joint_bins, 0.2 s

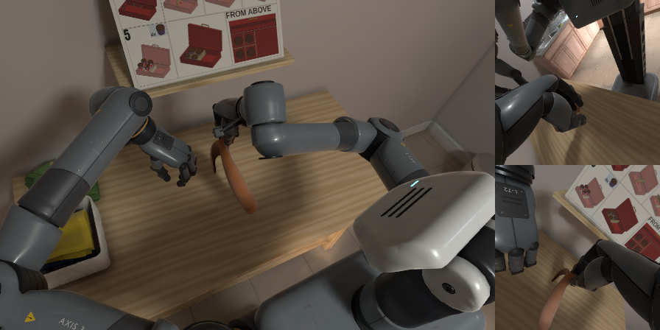R joints 63 39 -46 126 46 -109 77, 514 -14 1155, -1 1 -100, 100 1 -1, 0, tips 15 37 125, 24 51 125, 6 52 127, -13 47 121. L joints 70 66 -55 104 127 -87 -71, 492 127 1094, 1 0 -100, 58 82 0, 16, tips 16 -30 124, 25 -63 125, 6 -63 125, -14 -63 121. Torso joints 708. Base. Camera 66 227 1757, 48 -34 -81, -46 -88 10

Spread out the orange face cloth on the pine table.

134 132 125 127 135 130 133 0 128 128 128 128 128 128 128 128 128 128 128 128 130 129 129 129 129 128 132 66 128 130 128 129 126 128 128 126 128 128 126 128 127 128 128 128
